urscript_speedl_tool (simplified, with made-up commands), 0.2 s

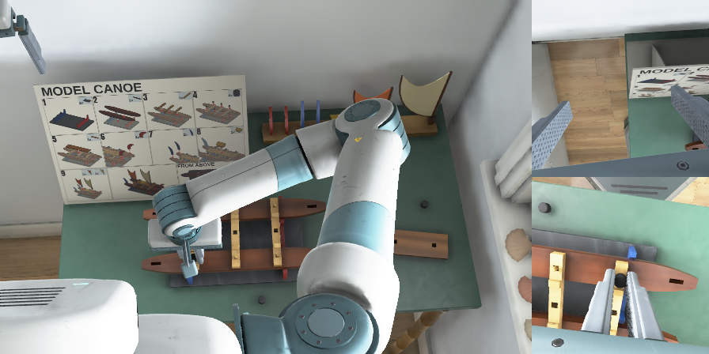R -144 1259 394, 0 100 0, -100 0 -5, 15. L -480 1003 671, 0 100 0, 99 0 15, 128. Base. Camera 1362, 0 91 41, 100 0 0

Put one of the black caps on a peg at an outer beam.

right: speedl(in_tool([0.001, -0.004, 0.010, 0.00, 0.00, 0.00]), a=5)
right: rq_move(255)
left: speedl(in_tool([0.000, 0.000, 0.000, 0.00, 0.00, 0.00]), a=5)
left: rq_move(0)
set_base([0.000, 0.000, 0.00])
